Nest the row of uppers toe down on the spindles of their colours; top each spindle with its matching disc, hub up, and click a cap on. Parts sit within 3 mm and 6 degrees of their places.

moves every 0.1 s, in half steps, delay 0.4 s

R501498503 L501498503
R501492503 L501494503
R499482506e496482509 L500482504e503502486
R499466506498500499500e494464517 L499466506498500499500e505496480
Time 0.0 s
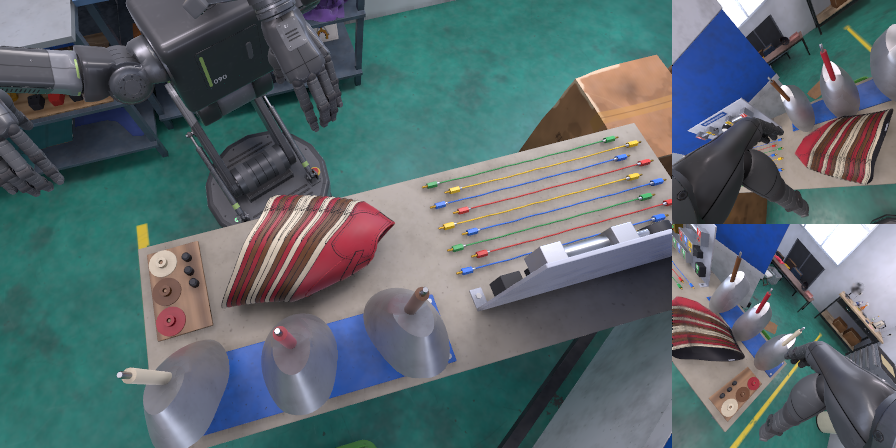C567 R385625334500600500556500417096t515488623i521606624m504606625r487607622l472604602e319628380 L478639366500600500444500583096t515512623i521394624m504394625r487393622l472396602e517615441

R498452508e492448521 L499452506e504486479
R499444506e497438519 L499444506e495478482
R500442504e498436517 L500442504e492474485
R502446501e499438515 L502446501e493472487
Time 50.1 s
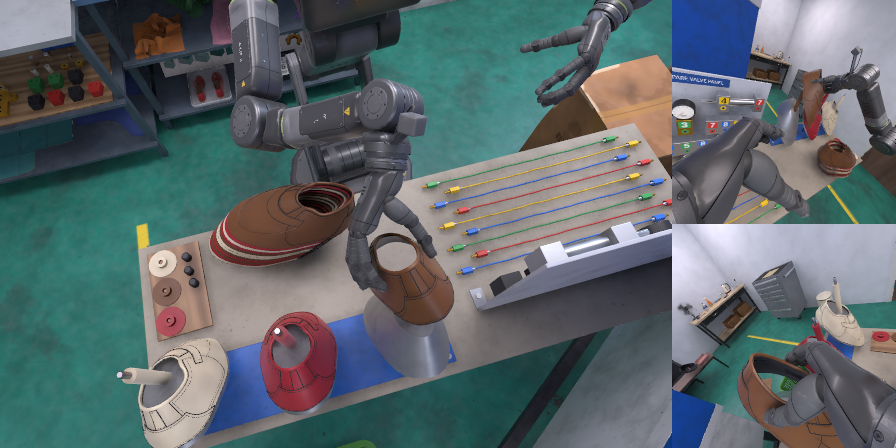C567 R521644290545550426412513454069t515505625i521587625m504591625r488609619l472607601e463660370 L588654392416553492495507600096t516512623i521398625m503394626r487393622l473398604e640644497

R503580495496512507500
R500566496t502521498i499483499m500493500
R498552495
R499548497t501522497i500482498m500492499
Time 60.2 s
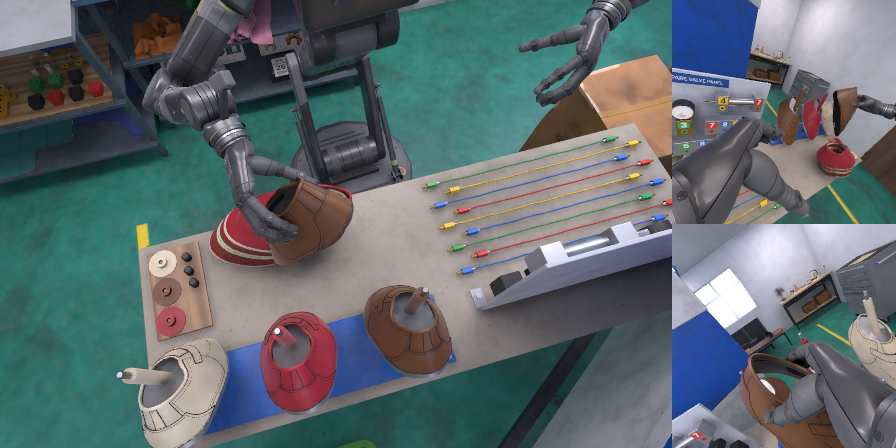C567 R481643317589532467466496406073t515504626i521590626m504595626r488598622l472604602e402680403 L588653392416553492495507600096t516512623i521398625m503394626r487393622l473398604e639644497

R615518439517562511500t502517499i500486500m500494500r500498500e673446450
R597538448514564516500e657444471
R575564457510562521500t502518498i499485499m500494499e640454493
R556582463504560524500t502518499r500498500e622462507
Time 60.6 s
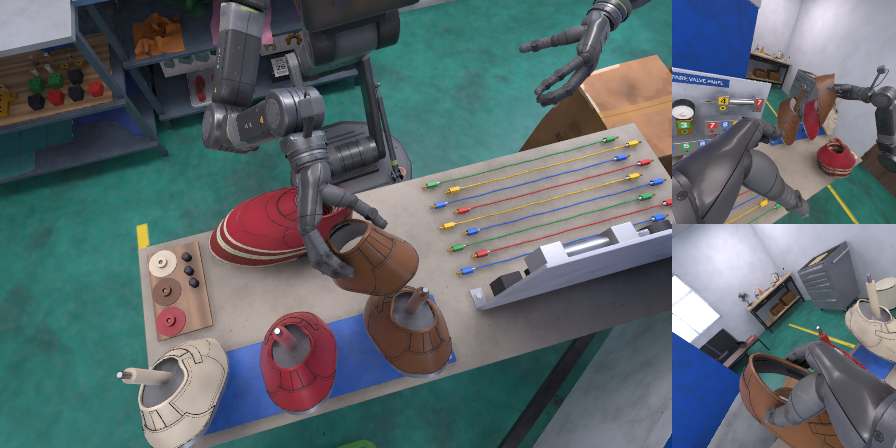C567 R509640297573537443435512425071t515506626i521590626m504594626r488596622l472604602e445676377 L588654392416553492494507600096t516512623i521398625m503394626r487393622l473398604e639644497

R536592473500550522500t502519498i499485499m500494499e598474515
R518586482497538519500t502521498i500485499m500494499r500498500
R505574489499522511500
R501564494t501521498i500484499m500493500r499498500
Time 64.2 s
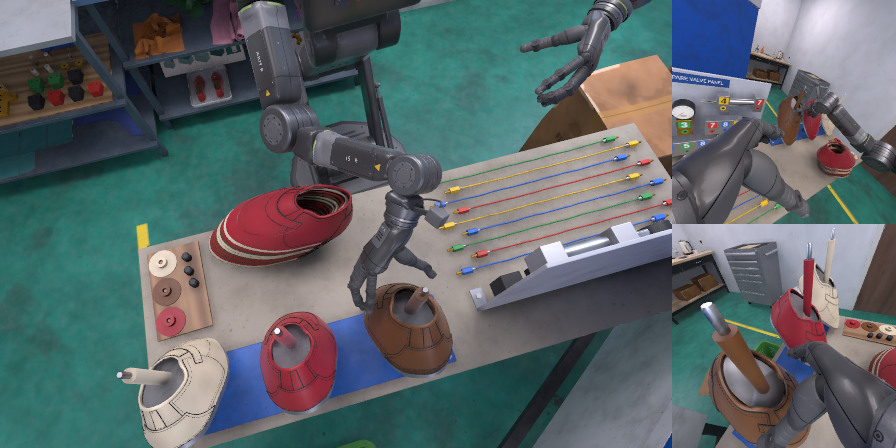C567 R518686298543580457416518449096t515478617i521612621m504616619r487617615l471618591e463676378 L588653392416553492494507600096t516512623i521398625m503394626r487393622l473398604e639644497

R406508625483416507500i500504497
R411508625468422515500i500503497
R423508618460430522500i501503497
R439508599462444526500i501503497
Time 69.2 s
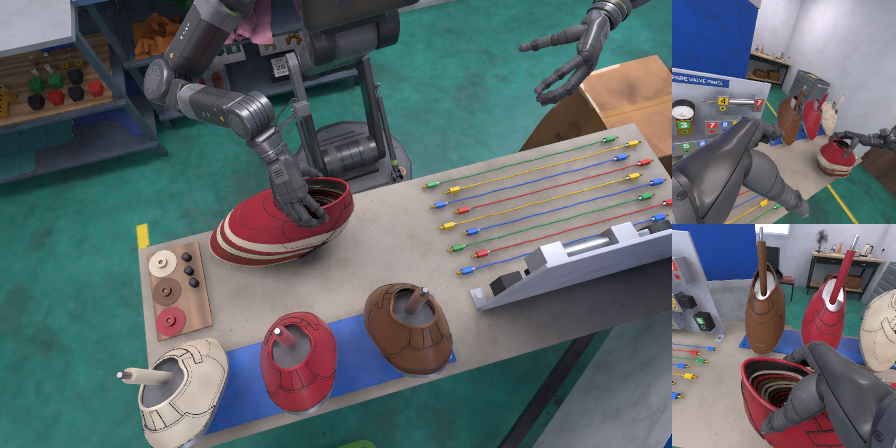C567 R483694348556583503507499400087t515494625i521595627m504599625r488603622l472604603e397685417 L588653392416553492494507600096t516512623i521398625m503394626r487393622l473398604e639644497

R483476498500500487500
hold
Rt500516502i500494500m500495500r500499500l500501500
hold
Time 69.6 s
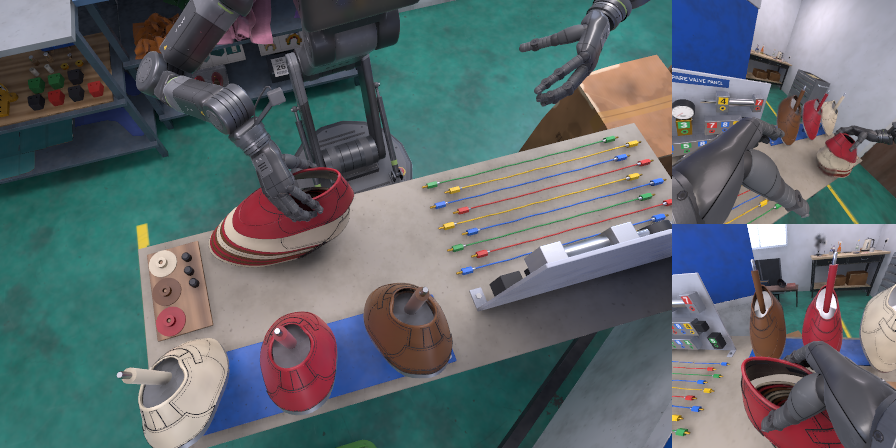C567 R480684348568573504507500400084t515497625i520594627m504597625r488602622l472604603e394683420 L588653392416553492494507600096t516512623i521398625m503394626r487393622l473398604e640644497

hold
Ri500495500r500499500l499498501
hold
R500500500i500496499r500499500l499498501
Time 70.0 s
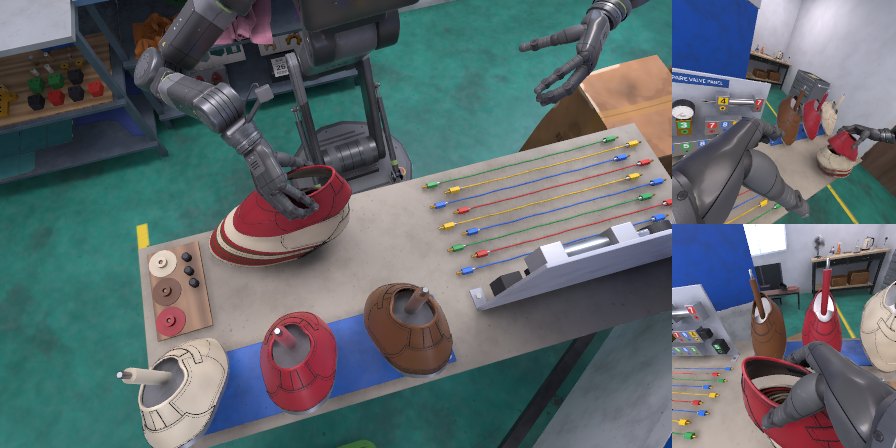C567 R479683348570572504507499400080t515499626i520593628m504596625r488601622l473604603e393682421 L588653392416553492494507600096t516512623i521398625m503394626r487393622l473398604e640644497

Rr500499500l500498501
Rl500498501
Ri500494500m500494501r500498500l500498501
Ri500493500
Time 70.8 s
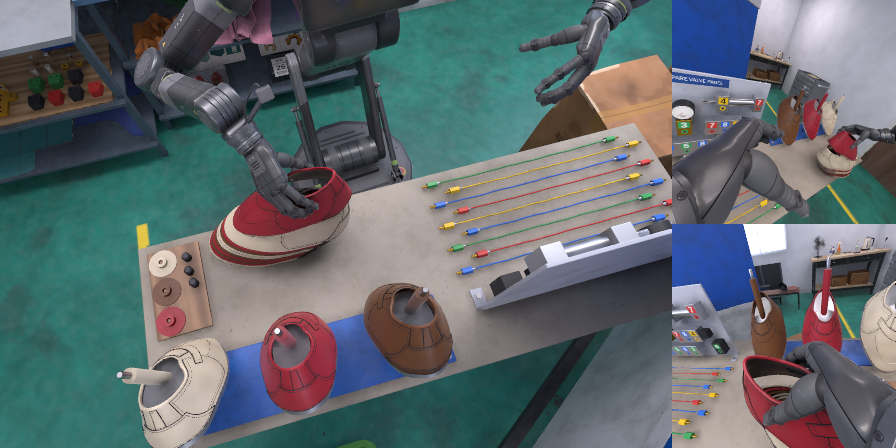C567 R479683348570572504507499400075t515503627i521591627m504595626r488599622l472597606e393683421 L588653392416553492494507600096t516512623i521398625m503394626r487393622l473398604e639644497

R430428479500516455500t501516500m500493500r500497500
R427420471501522453500i500491500m500492500l500501500
R437422460503528462500t501516500r500497500l500496502
R457426443509536473500i500491500l500501500
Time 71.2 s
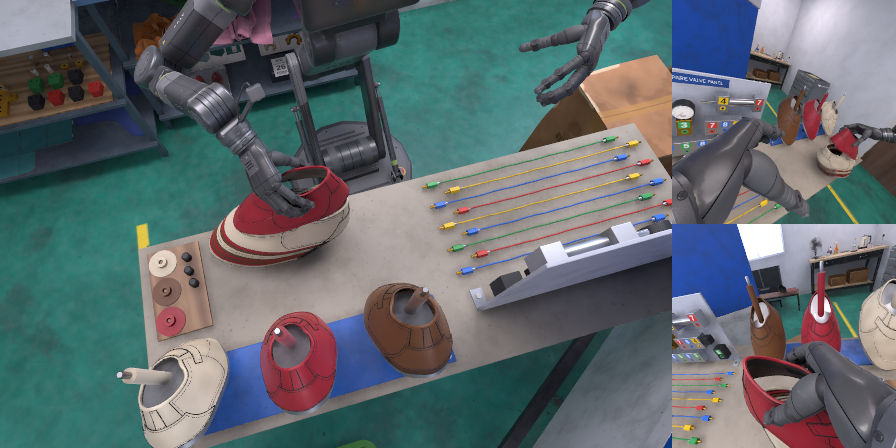C567 R475677347577563502504499400073t515504626i521590626m504594626r488598622l473595607e392683425 L588653392416553492494507600096t516512623i521398625m503394626r487393622l473398604e640644497

R472426421516550486500t500517499r500497500l500498501
R486428408521560495500i500491500l500498501
R493434407519564498500m500493499r500497500l500498501
R495442411515562501500t501517499i500490500m500492499e514432395
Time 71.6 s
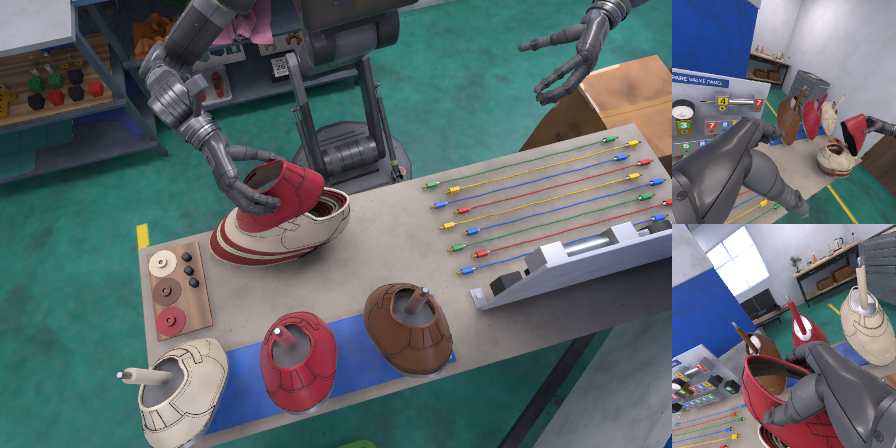C567 R463662339590541488485503401071t515504626i521589626m504592626r488595622l473593608e393685427 L588653393416553492494507600096t516512623i521398625m503394626r487393622l473398604e639644497

R497446411509562504500e542448389
R499448408504564506500t501518499i500489500m501492500r500497500l500499500e578470383
R508452403498564508500m501491500e605484383
R518456397495562511500t501518498i500489499l500498501
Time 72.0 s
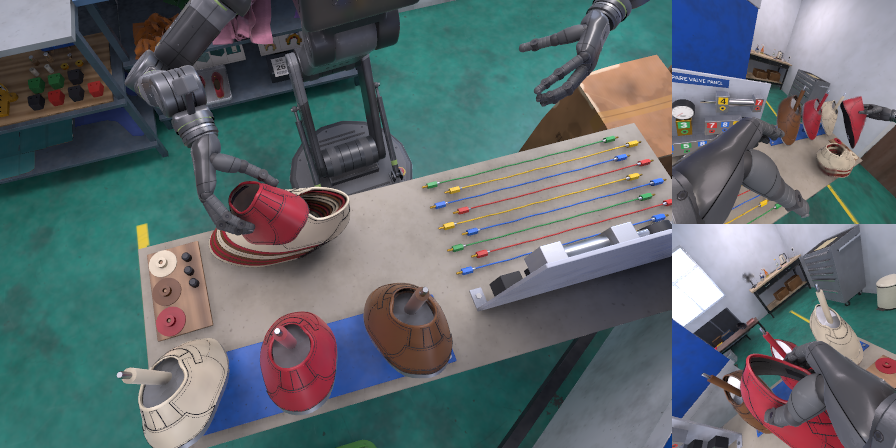C567 R461649320581542458448516416069t515506626i521588626m504591626r488594622l473592608e394674408 L588653392416553492494507600096t516512623i521398625m503394626r487393622l473398604e640644497

R528470398493554514500i500489499r500497500l500497501
R536490404493542514500t501520498i500489499m500491499
R541518413494530513500t501521498i499487499m500490499l500499500
R541544422497520510500t501522498i499487499m500489499r500497500e575494470
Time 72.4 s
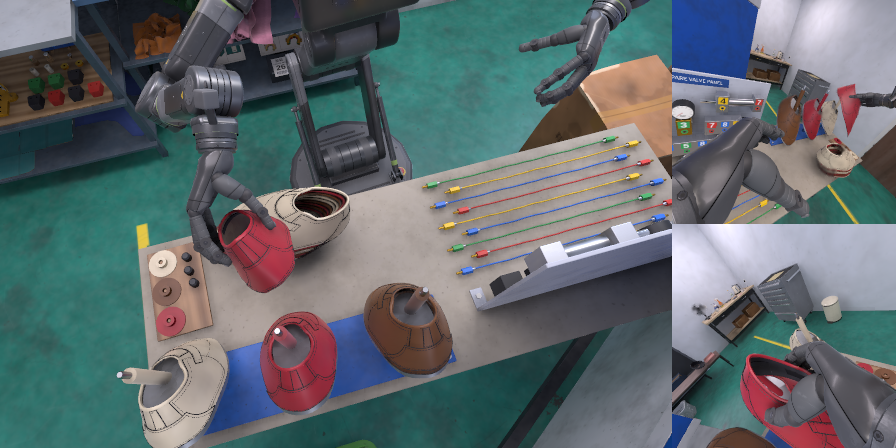C567 R460640299553546429417512446066t515506625i521586626m504590626r488593621l473591609e411668386 L588654392416553492495507600096t516512623i521398625m503394626r487393622l473398604e639644497

R536570433502514510500l500499500e560504483
R531592442502512510500e554514491
R524602456503510508500e545524500
R517596470504508506500e531524504
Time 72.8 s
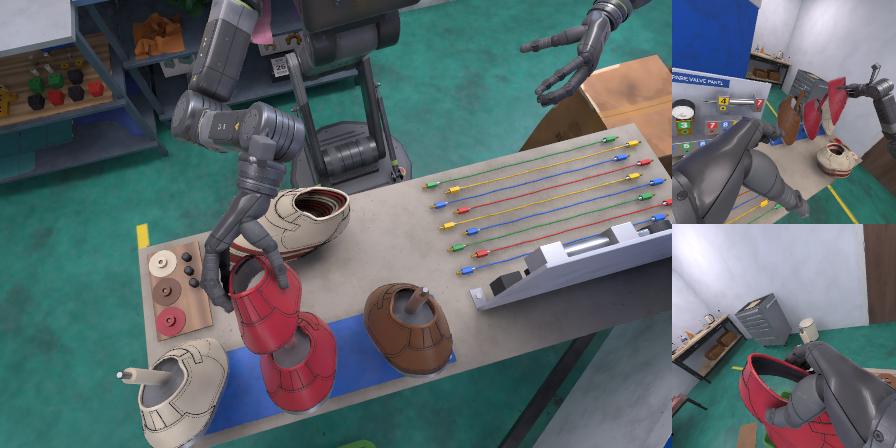C567 R466641283533546418406504465064t515507625i521585625m504588626r488591621l473588609e427665376 L588654392416553492494507600096t516512623i521398625m503394626r487393622l473398604e639644497

R508582484t501522497i500488499r500498500l499499500
R502568492t501523497i500487499m500490498r500497500
R500556496
R499550497
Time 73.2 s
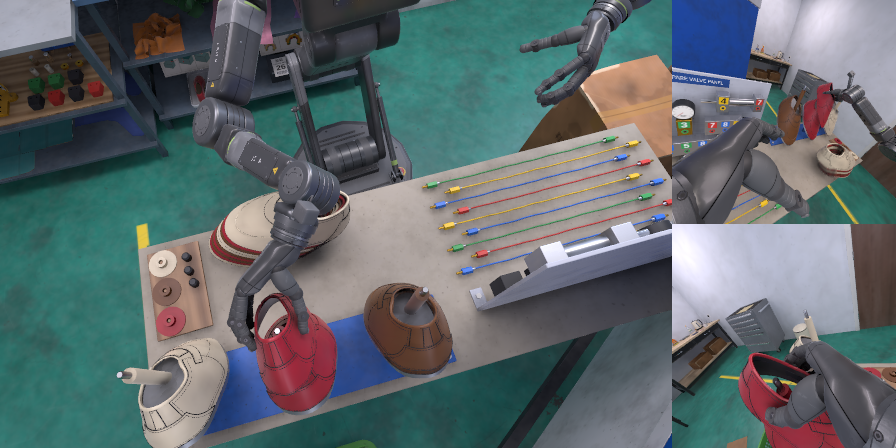C567 R471660271522549416404498474062t515508625i521584625m504587626r488589621l473587609e439668374 L588654392416553492494507600096t516512623i521398625m503394626r487393622l473398604e640644497

R499550497t499522497i500486499r500497500l500499500
R501556498502500501500
R501552498498500499500
R502552496t498526497i499487499m500491499r500497500
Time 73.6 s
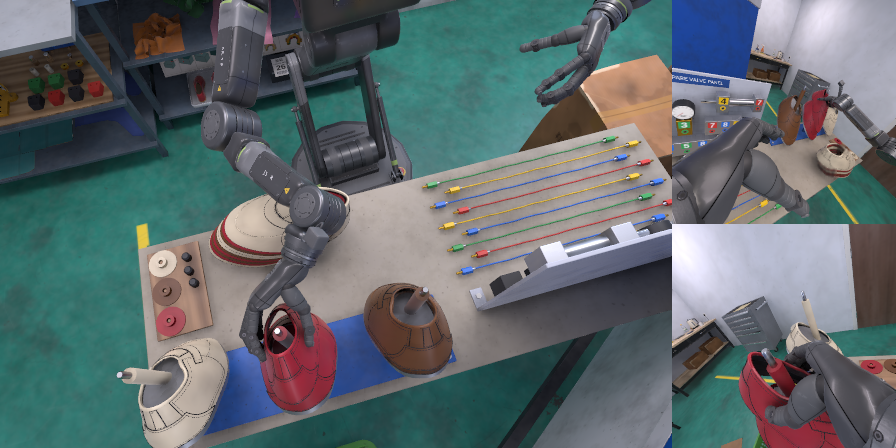C567 R472670269521549415404497474061t518509625i522584625m504586626r488588621l472586609e440672376 L588653392416553492494507600096t516512623i521398625m503394626r487393622l473398604e640644497

R502546496
R502534496499500497500t496530498i499487499r500497501l501497501
R501534498
R501536498t493531498r500496501l501496501e500506504
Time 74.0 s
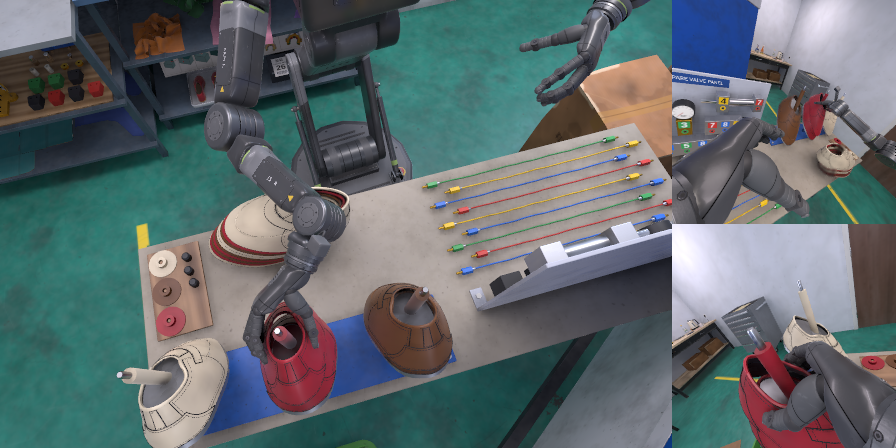C567 R471679269521548415403496474072t518500624i522585625m504589626r488591621l472588609e441675378 L588653392416553492494507600096t516512623i521398625m503394626r487393622l473398604e640644497

R502530496t496517500i500492500m500492500r500497500l501498501
R502524496502500496500t500502500i500499500m500499500r500498500l500499500
Rt500502500i500499500m500499500r500499500l500499500
Rt500502500i500499500m500499500r500499500l500500501
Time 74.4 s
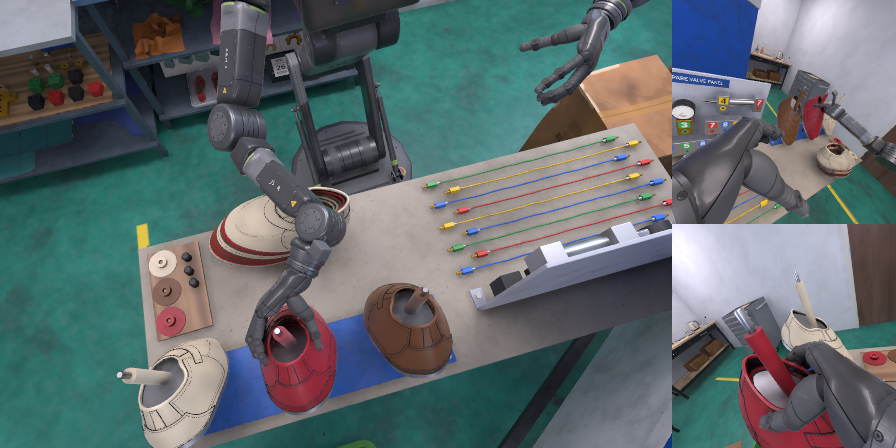C567 R472683269520547414403496475078t519497624i522588625m505592626r488595621l472591608e441677378 L588653393416553492494507600096t516512623i521398625m503394626r487393622l473398604e640644497

R501510498t499502500i499500500m499499500r499500500l500501500
Rt499501500i499500500m499500500r499500500l499503499
Rt497497500i499509500m499506500r499505501l500506497
Rt495492499i499512500m499512500r499511500l500510495
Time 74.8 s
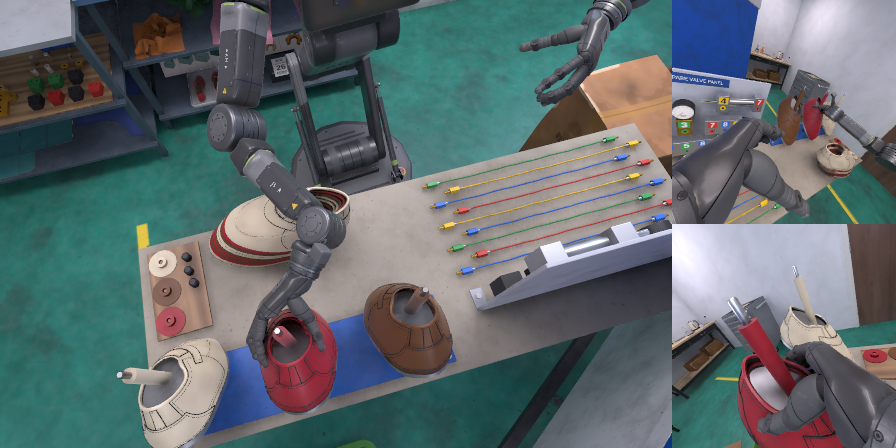C567 R472685268521547414403496475084t520494624i522591625m505595626r489597621l472593607e441677379 L588654392416553492494507600096t516512623i521398625m503394626r487393622l473398604e639644497

R500502500501500498500t495486495i499521494m499519495r499517496l500513492
Rt496484492i500517493m499519492r500516493l500512492
Rt499490494i500510494m500509494r500509495
Rt500498498r500502498l500506496
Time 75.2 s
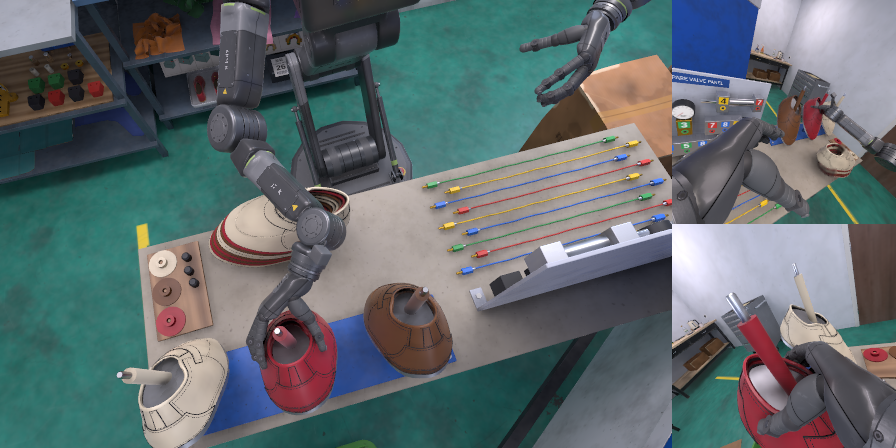C567 R472686268521547414403497474096t518489623i521601625m504602626r488604621l472600604e442677379 L588654392416553492494507600096t516512623i521398625m503394626r487393622l473398604e640644497

Rm500498500r500498500
R496496516511502501500
R494492539530504504500t500501499
R495488569551498501500
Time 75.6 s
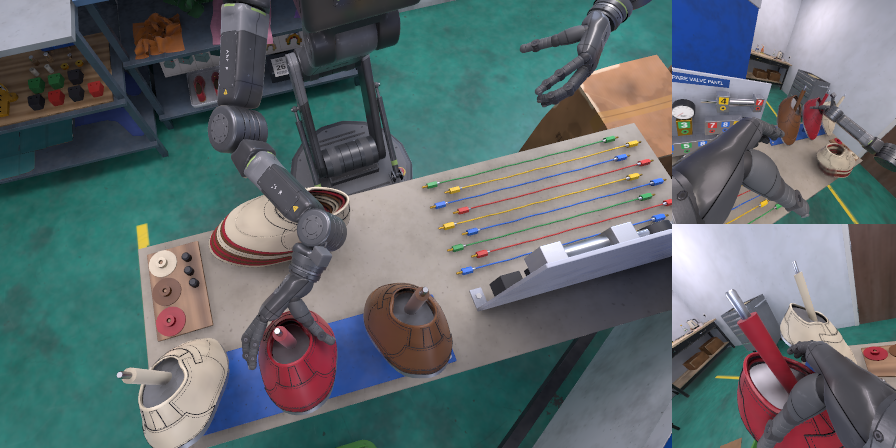C567 R472686268521547414403497474096t515475617i521616618m504618619r487619615l472612596e442677379 L588654392416553492494507600096t516512623i521398625m503394626r487393622l473398604e640644497

R498488590567486495500e470484496
R502492604571470488500e454486502
R504494609567454482500e444492510
R505502612555438478500e434504525
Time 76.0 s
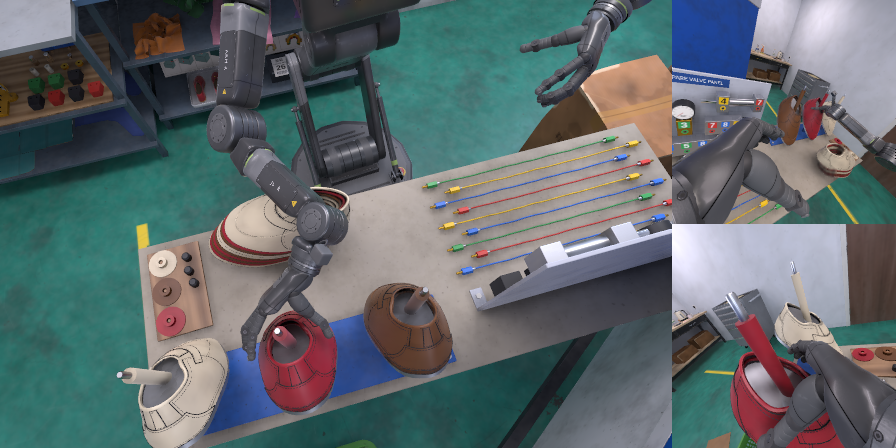C567 R472686275520562424403501475096t515478617i521616618m504617619r488617615l472614595e440676378 L588654392416553492494507600096t516512623i521398625m503394626r487393622l473398604e640644497

R506504613543426477500e425512539
R507508615527420482500
R510508619512416486500
R513510618495414493500
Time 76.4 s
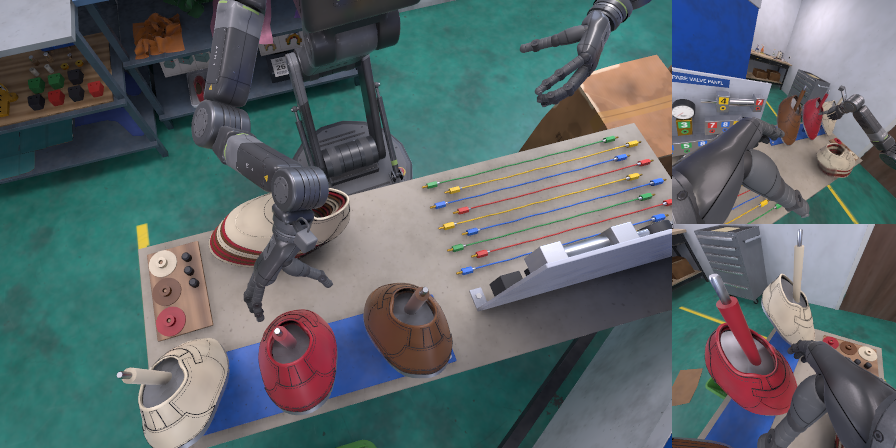C567 R474686297543583465414525455096t515478617i521616618m504617619r488617615l472614595e430675380 L588654392416553492495507600096t516512623i521398625m503394626r487393622l473398604e639644497

R515514617481416502500
R520516613467422513500
R522516609459428520500
R522514596459440520500
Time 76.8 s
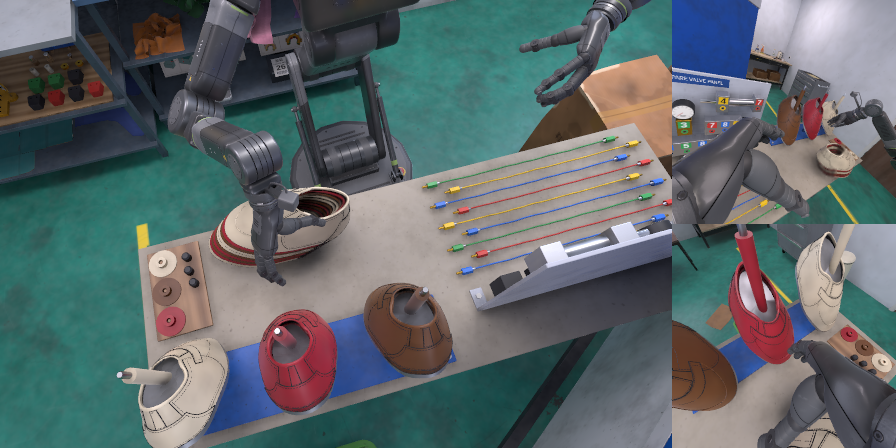C567 R476688321559581502452537420096t515478617i521616618m504617619r488617615l472614595e414679392 L588654392416553492494507600096t516512623i521398625m503394626r487393622l473398604e639644497

R517512578464452518500
R512508548476470513500
R506504523487486507500
hold
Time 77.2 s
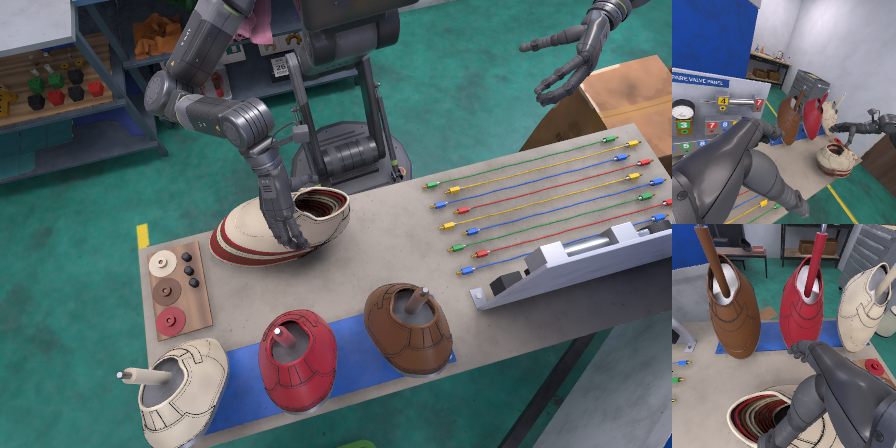C567 R480691342547588506494510401096t515478617i521616618m504617619r488617615l472614595e400680406 L588653392416553492495507600096t516512623i521398625m503394626r487393622l473398604e639644497

hold
hold
hold
hold
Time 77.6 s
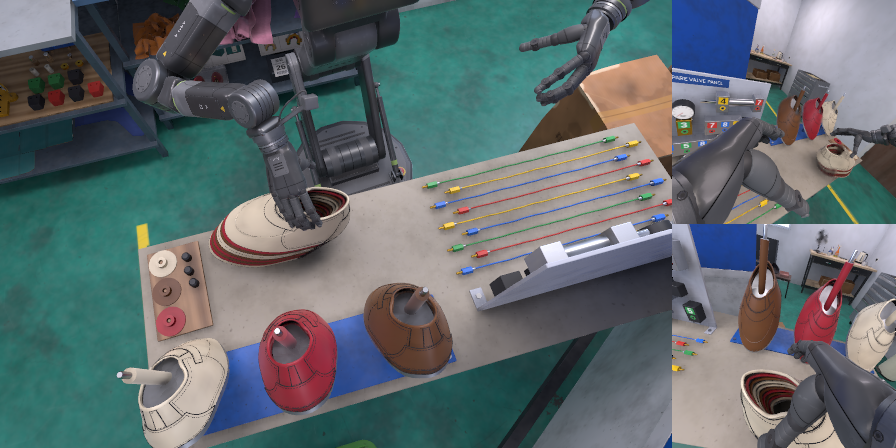C567 R481693348540591502507499400096t515478617i521616618m504617619r488617615l472614595e397679410 L588653392416553492494507600096t516512623i521398625m503394626r487393622l473398604e639644497

R498498499
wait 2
R498504499
R503526499
R507550499
R508562502
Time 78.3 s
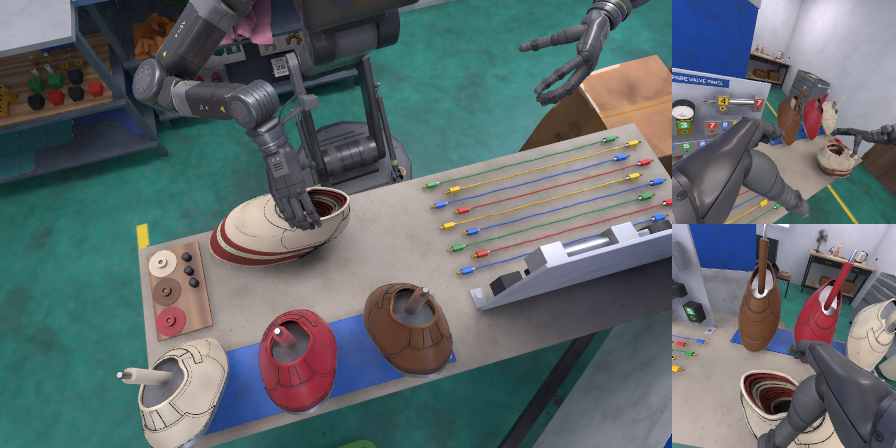C567 R481692348541591502507499400096t515478617i521616618m504617619r488617615l472614595e397679410 L588653392416553492494507600096t516512623i521398625m503394626r487393622l473398604e639644497

R508558502502500501500
R506546501
R504530500t500501501i500498501m500497502r500498502l500497502
R501514498t500504503i500496503m500495503r500496503l500495504
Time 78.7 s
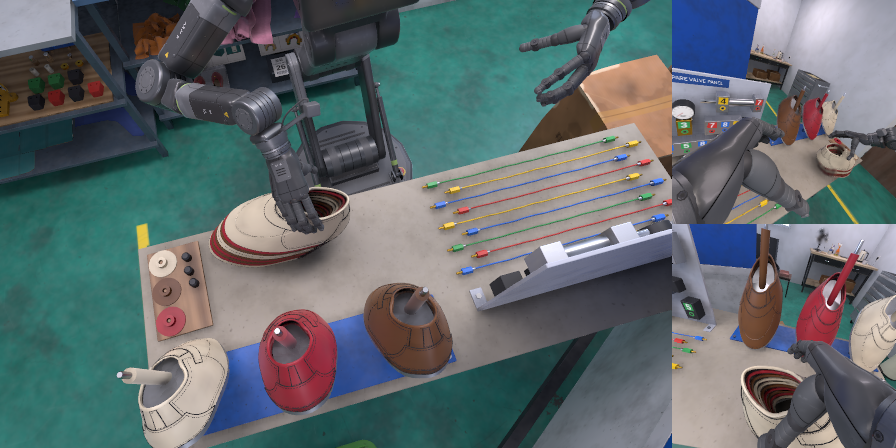C567 R482700348541591502507499400096t515478617i521616618m504617619r488617615l472614595e398682413 L588653392416553492494507600096t516512623i521398625m503394626r487393622l473398604e639644497

R500504500m500495503r500496503
R500500500i500496503m500495503r500495503l500495504
Ri500494503m500495503r500495503l500496503
Rt500503502i500494504m500495503r500494503l500495503
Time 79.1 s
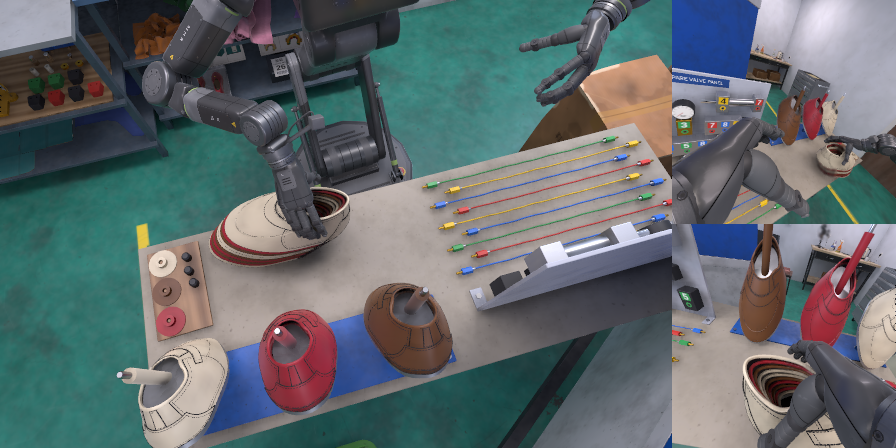C567 R483707348540591503507500400096t515479618i521614619m504614621r488615617l472611597e399685415 L588653392416553492494507600096t516512623i521398625m503394626r487393622l473398604e639644497

Rt500504503i500494503m500495502r500499500l500498502
Rt500505503i500495502m500495501
Rt500507503i500495502m500495500r500501499
Rt500507502m501500500
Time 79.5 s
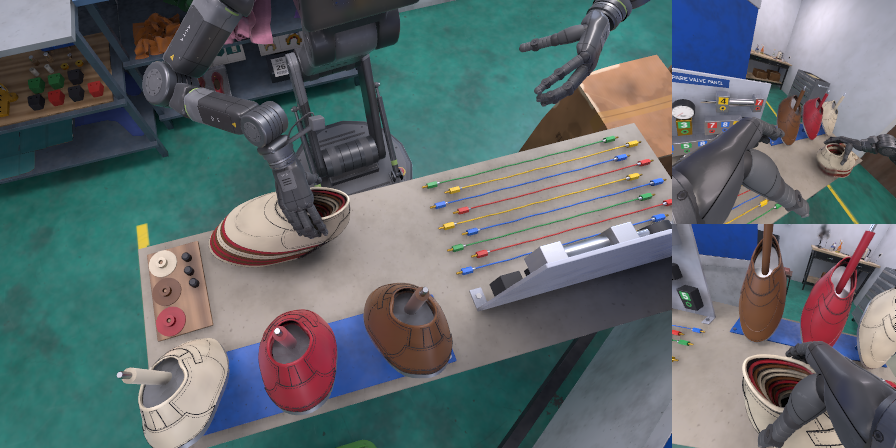C567 R483707348540591503507500400096t515483620i521608623m504608625r488610620l472607601e399685415 L588653392416553492494507600096t516512623i521398625m503394626r487393622l473398604e639644497

Ri500494500m500501500
Rt500501500i500497500
Rt500507502i500501499m500497500l499498501
R500500500501500498500t500516504i500499501m500495501r500499500
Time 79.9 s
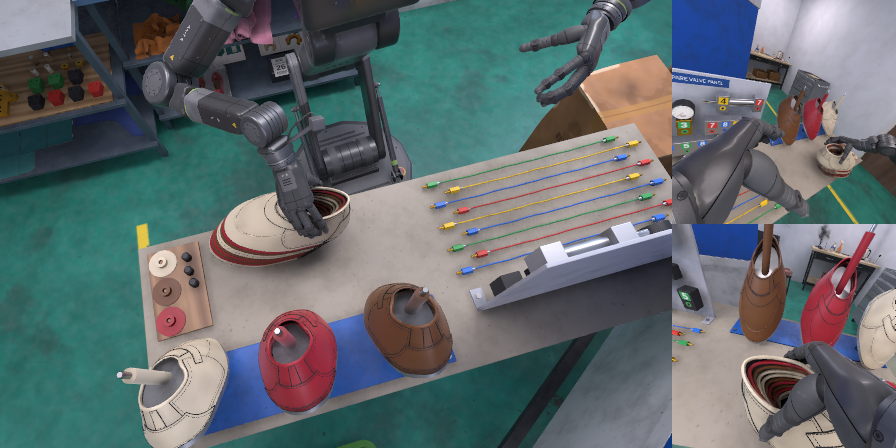C567 R483707348540592503507500400096t515489623i521602625m504605625r488611619l472606601e399685415 L588653392416553492494507600096t516512623i521398625m503394626r487393622l473398604e639644497

Rt500524505i500493503m500493501r500498501
Rt500523504i499491503m500493501l500497502
Rt499519503m500492501l500496502
R497496501501502498500i499491502r500497501
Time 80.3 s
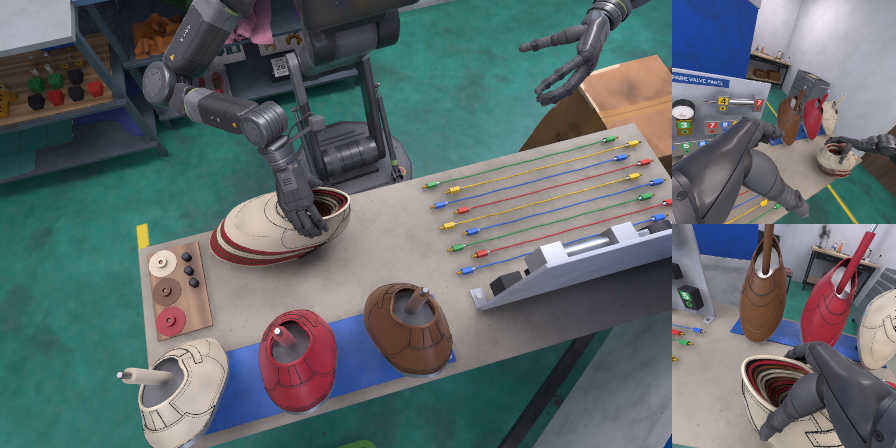C567 R483707348540592503507500400096t515489623i521601625m504606625r488611619l472606601e399684415 L588653392416553492494507600096t516512623i521398625m503394626r487393622l473398604e639644497

R497492501502502496500t498517502l499498501
R497484501502502492500l499501500
R496476500503500490500i500491502
R496466500502500487500
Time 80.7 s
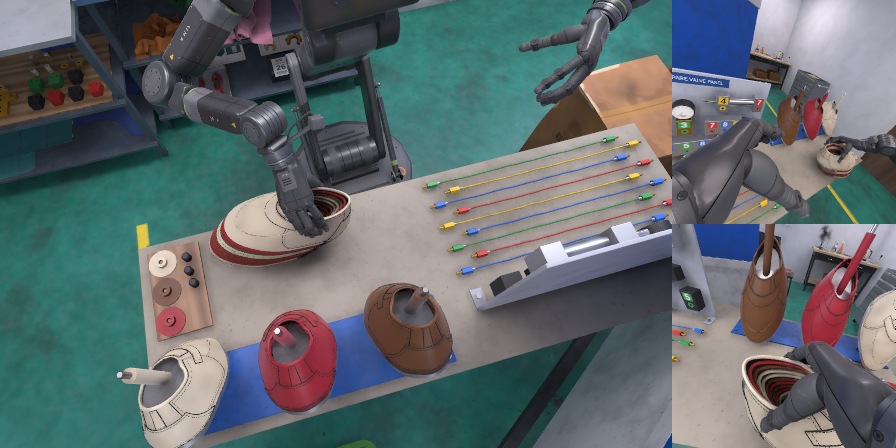C567 R483707348541591503508499400093t516495625i521601626m504605626r488610620l473604602e398684415 L588653392416553492494507600096t516512623i521398625m503394626r487393622l473398604e639644497

R494460499501500485500
R492454498501500480500t501518502i500494501
R487450498502500479500r500495501l500499500
R486446497503500477500
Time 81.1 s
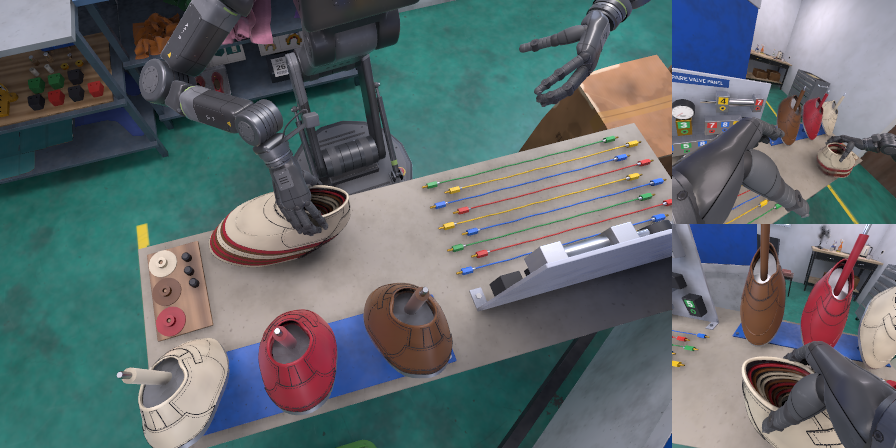C567 R483703348546589504507500400090t514495625i521598627m504602626r488608621l472605602e397683415 L588653392416553492494507600096t516512623i521398625m503394626r487393622l473398604e639644497

R483444498501500476500t502517502i500494501m500496500l500501500
R479452496501500476500t502518502i500494501m500496500r500497501l500502499
R479462498502500479500
R483478498502500487500
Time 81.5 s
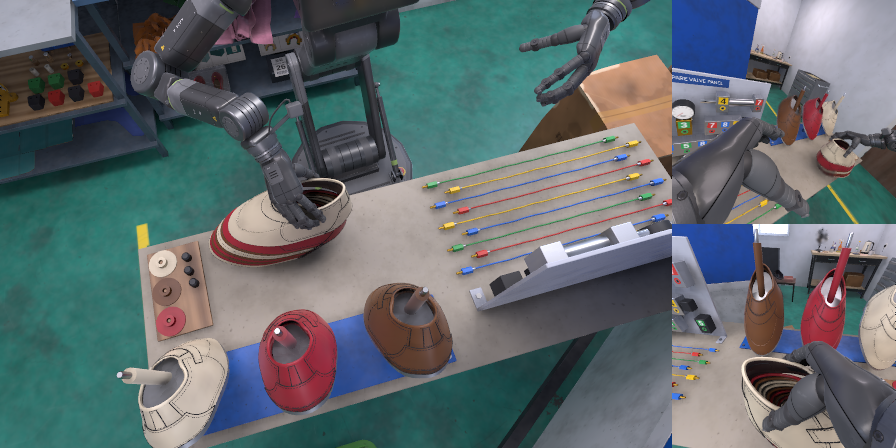C567 R481693348558581504507500400086t514497625i521597627m504601626r488605621l472604602e392679418 L588653392416553492494507600096t516512623i521398625m503394626r487393622l473398604e639644497

hold
hold
hold
R501498498
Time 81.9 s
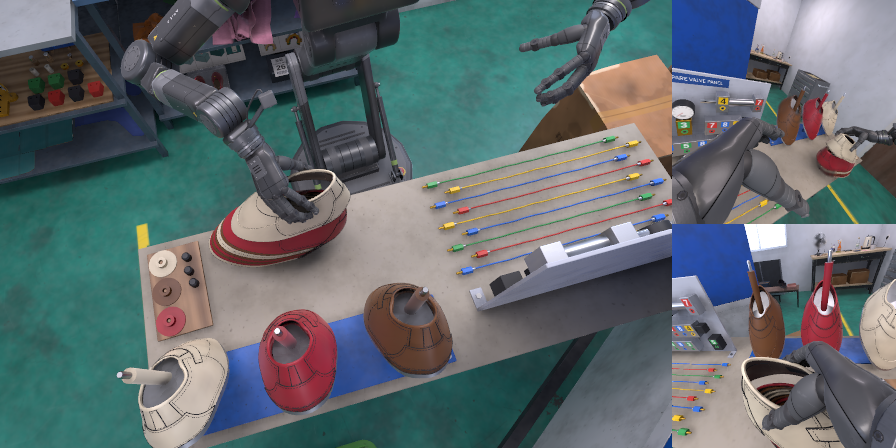C567 R478685348569572505507500400083t515498626i521595627m504599626r488603622l472606601e389676422 L588653392416553492494507600096t516512623i521398625m503394626r487393622l473398604e639644497

hold
R491488491501506494500t501517501i499494501m500497500r500498500
R475472479500518482500t501517501m500496500
R453450465500530469500
R434432454496540458500t502517501i500494501r500498500
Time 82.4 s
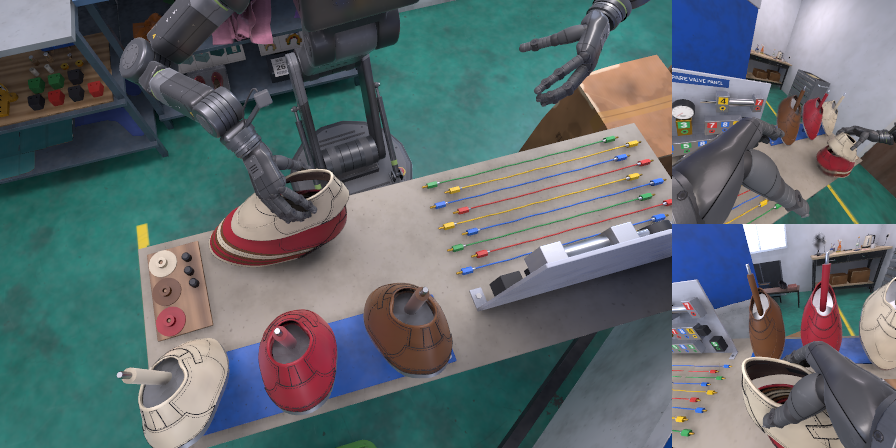C567 R478685348569572505507500400080t515501626i521594627m504598626r488602622l472606601e389676422 L588653392416553492494507600096t516512623i521398625m503394626r487393622l473398604e639644497

R418420444494546454500
R413420437491548455500m500497500r500498500
R412424430491548464500
R413430423490546475500i500494500m500497500r500497500
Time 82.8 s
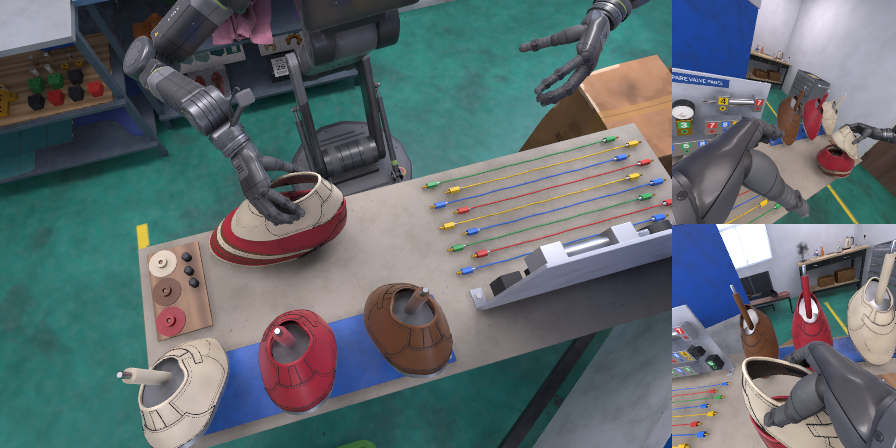C567 R470676341581558491489500401077t514502626i520593628m504597626r488601622l472606601e389680428 L588653392416553492494507600096t516512623i521398625m503394626r487393622l473398604e639644497

R415434415491546487500t501515500
R416438409492546494500
R418442408492548498500t501516500r500497500
R418444408492548503500i500495500m500498500e520482428
